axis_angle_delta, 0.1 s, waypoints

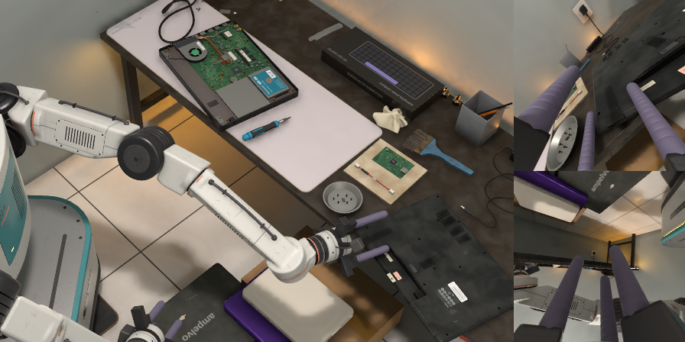R 472 -185 -19, 22 79 -57, -70 -28 -66, 48. L 948 30 40, 86 48 -16, 36 -80 -49, 83. Camera 648 -1043 1582, 1 62 -78, 100 2 3

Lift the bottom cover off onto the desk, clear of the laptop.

right position: 0.0 0.1 0.1
left position: 0.1 0.1 -0.2; rotation: -0.14 0.98 0.11 0.6; gripper: 7.4
